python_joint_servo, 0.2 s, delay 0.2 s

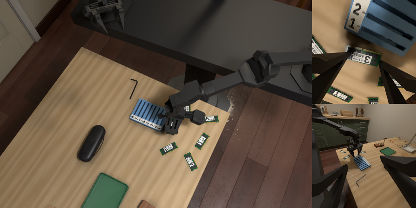R joints 14 -41 161 95 34 47, 285 -295 284, 58 72 -36, 81 -48 34, 66. L joints 50 70 32 -3 77 150, 448 16 15, 4 2 -100, -99 -15 -4, 61. Camera 852 153 1162, -37 -19 -91, -40 92 -3
right.servo_j([0.250, -0.718, 2.802, 1.658, 0.595, 0.828])
right.gripper.move(0.066)
left.servo_j([0.878, 1.229, 0.564, -0.044, 1.337, 2.613])
left.gripper.move(0.061)

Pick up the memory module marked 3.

left.servo_j([0.878, 1.231, 0.560, -0.043, 1.337, 2.613])
left.gripper.move(0.066)
